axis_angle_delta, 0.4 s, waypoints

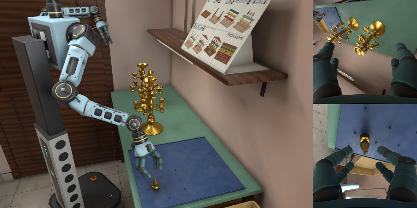R 61 -656 100, -1 -47 -88, 100 -4 0, 46, tips 19 -31 131, 19 31 131, -19 31 132, -19 -31 131. L 460 200 486, -2 -59 -81, 56 66 -50, 112, tips 19 66 131, 19 -66 131, -19 -66 131, -19 66 131. Base. Camera -424 -1176 782, 63 63 -45, 71 -71 -1

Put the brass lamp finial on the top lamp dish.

right position: -0.1 -3.4 -6.4; gripper: 4.6; thumb: 0.0 0.0 0.0; index: 0.0 0.0 0.0; middle: 0.0 0.0 0.0; ring: 0.0 0.0 0.0
left position: 0.0 -0.1 0.0
base: 0.0 0.0 0.0
